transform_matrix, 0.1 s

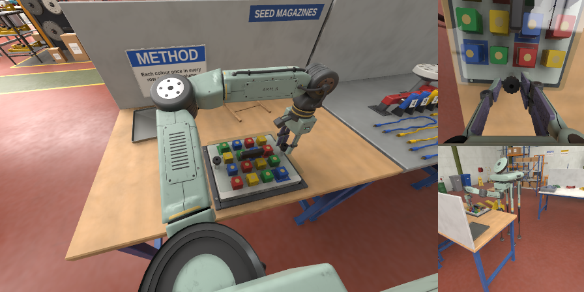R 549 -343 89, -1 0 -100, 100 9 -1, 38. Base. Camera 233 -17 497, 66 -14 -74, -21 -98 0
matrix: -0.087 0.996 -0.005 0.549 0.996 0.087 0.001 -0.343 0.002 -0.005 -1.000 0.089; gripper: 0.038
base: 0.000 0.000 0.000

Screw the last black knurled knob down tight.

matrix: -0.545 0.839 -0.005 0.550 0.839 0.545 -0.001 -0.343 0.002 -0.004 -1.000 0.089
